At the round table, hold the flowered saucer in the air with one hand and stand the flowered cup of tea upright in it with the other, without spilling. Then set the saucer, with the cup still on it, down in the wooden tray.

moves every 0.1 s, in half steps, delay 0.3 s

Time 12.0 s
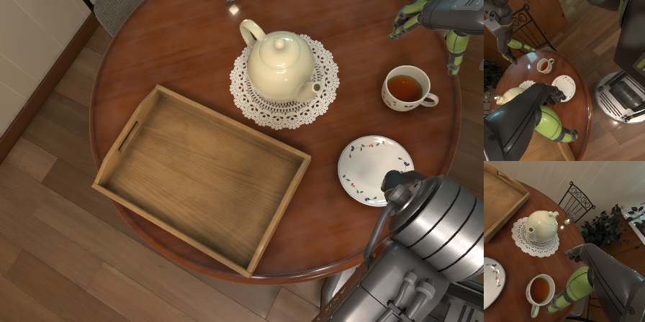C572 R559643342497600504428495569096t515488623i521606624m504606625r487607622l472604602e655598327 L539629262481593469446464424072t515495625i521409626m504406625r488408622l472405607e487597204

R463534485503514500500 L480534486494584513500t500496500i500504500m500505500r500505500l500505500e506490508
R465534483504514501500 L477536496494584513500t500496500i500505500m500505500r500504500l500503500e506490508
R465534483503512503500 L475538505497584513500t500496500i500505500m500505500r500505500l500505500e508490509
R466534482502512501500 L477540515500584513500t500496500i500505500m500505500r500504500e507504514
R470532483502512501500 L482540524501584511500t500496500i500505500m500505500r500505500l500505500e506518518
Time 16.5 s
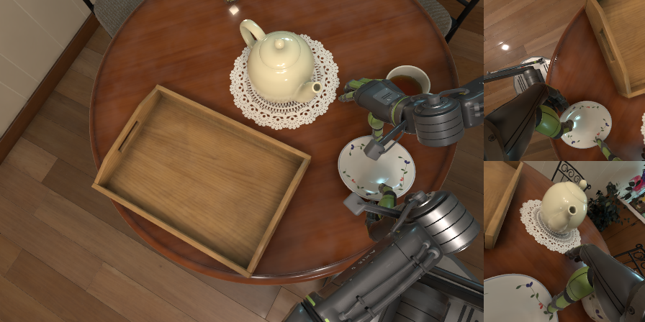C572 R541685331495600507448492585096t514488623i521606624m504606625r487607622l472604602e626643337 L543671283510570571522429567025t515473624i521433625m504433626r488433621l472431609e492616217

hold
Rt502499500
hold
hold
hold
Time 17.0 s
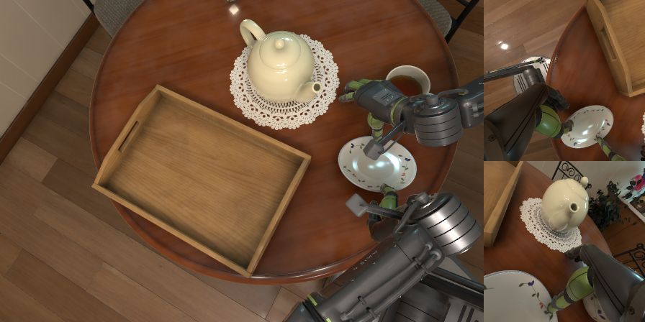C572 R541686332496600507448492585096t514488623i521606624m504606625r487607622l472604602e627643337 L544671283511570571522429567025t515473624i521433625m504433626r488433621l472431609e492616217

hold
hold
hold
hold
Rt502498500
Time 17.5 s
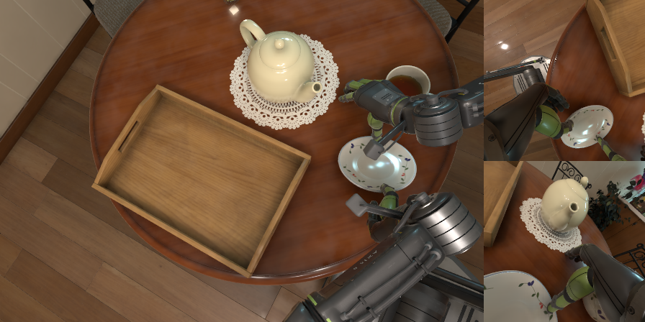C572 R541686332496600507448492585096t515488623i521606624m504606625r487607622l472604602e627643337 L544671283511570571522429567025t515473624i521433625m504433626r488433621l472431609e492616217

hold
hold
hold
hold
hold
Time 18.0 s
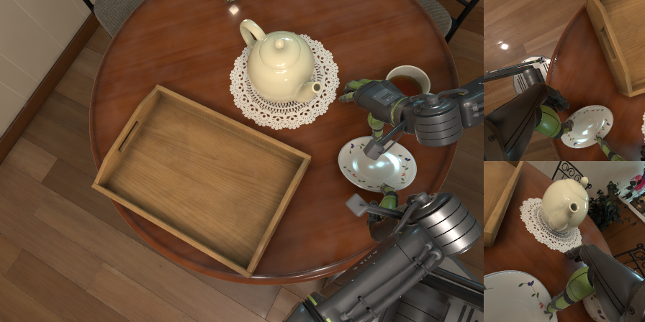C572 R541686332496600507448492585096t515488623i521606624m504606625r487607622l472604602e627643337 L544671283511570571522429567025t515473624i521433625m504433626r488433621l472431609e492616217

hold
hold
Rt501500500
hold
hold
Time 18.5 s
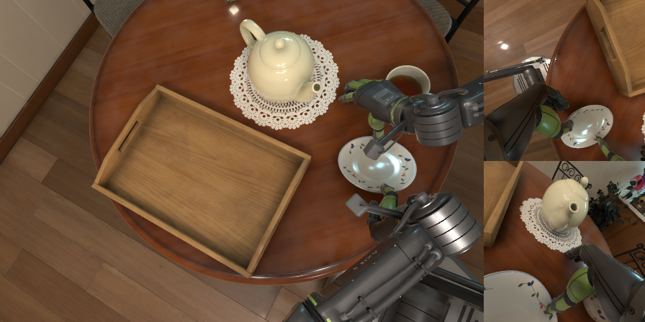C572 R541686332496600507448492585096t515487623i521606624m504606625r487607622l472604602e627643337 L544671283511570571522429567025t515473624i521433625m504433626r488433621l472431609e492616217

hold
Rt501501500
hold
Rt502502500
Rt502503500
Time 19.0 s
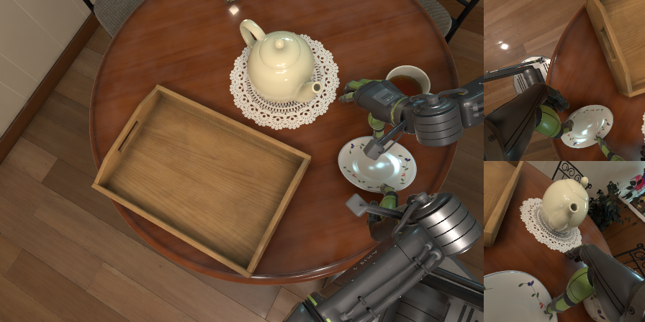C572 R541686332496600507448492585096t515487622i521606624m504606625r487607622l472604602e627643337 L544671283511570571522429567025t515473624i521433625m504433626r488433621l472431609e492616217

Rt502504501
Rt502505502
hold
Rt501504501
Rt501503500
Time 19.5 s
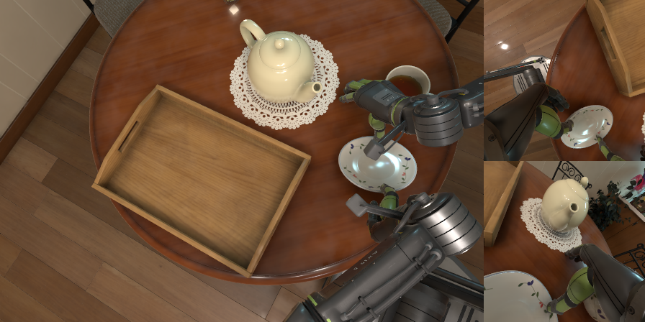C572 R541686331496600507448492585096t516488622i521606624m504606625r487607622l472604602e627643337 L544671283511570571522429567025t515473624i521433625m504433626r488433621l472431609e492616217

hold
Rt500502500
hold
hold
hold
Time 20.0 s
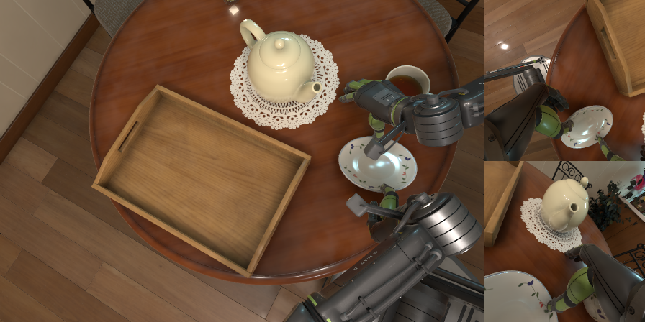C572 R541686331496600507448492585096t516491623i521606624m504606625r487607622l472604602e627643337 L544671283511570571522429567025t515473624i521433625m504433626r488433621l472431609e492616217

hold
hold
Rt499502500
hold
hold
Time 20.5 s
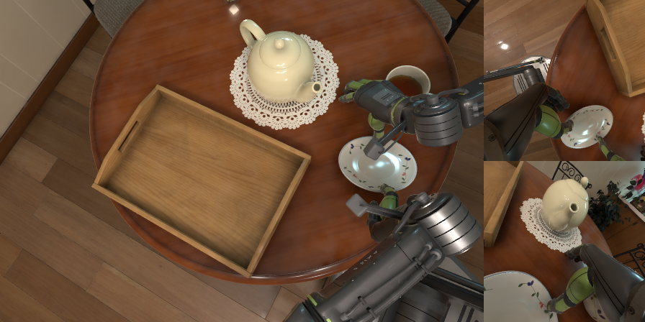C572 R541686331496600507448492585096t516490623i521606624m504606625r487607622l472604602e627643337 L544671283511570571522429567025t515473624i521433625m504433626r488433621l472431609e492616217

L499502504503500497500m500501500r500501500
L498508512505500494500r500502500l500502500
L497516516508500494500t501494499i500503500m500502499
L500520518509500492500t500497500m500503500r500502500l500502500
L501522517512500495500t501493498i500503499m500503499e500540494
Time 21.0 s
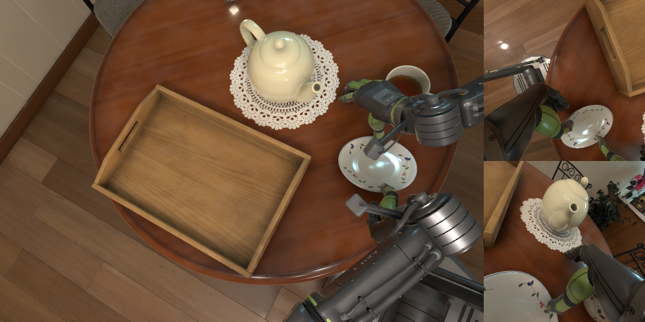C572 R541686331496600507448492585096t516491622i521606624m504606625r487607622l472604602e627643337 L544672284511569571522428566025t515473624i521433625m504433626r488433621l472431609e492616217

L503520515514500496500t500500501i500501500m500502500r500502500l500502500e501552493
L504514511511500499500t500496499i500503499e501542493
L502510507508500499500t501491497i500506499m500502499e503516500
Lt500498500i500501500m500501500e502502501
Lt499504501i500498501m500499500
